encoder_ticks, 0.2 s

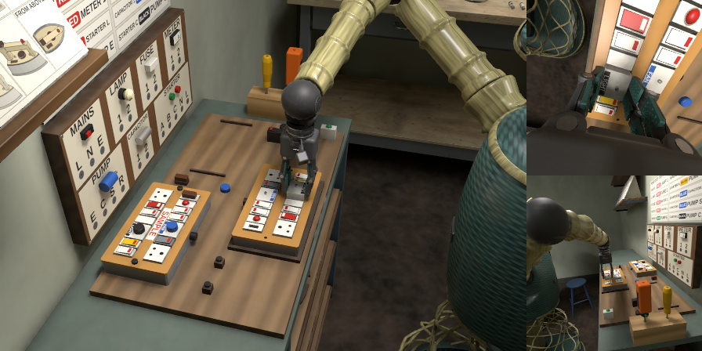R joints 126 36 66 123 -66 -74 -13, 567 -48 95, 0 1 -100, 100 2 0, 43. Torso joints 469. Camera 329 1011 965, 23 -75 -62, -96 -29 -1
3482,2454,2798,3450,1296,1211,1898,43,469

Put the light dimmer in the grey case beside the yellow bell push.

3474,2455,2800,3453,1288,1211,1903,30,469
